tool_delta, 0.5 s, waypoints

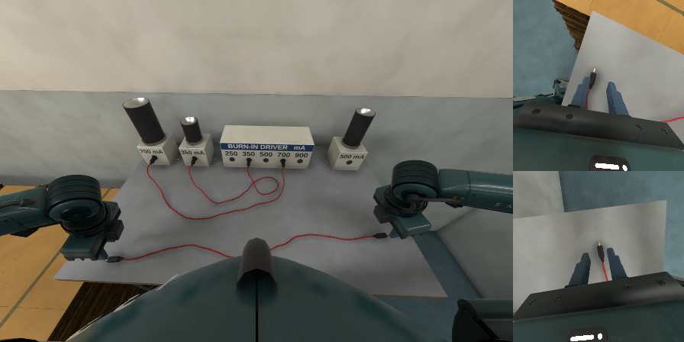R 357 432 212, 34 94 4, 9 1 -100, 32. L -371 433 159, -33 94 -4, -11 0 99, 32. Base. Head 0 46. Camera 494, 0 72 70, 100 0 0

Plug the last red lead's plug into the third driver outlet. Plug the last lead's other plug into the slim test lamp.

R484502542500500500500 L485489543499500503500 B500500500
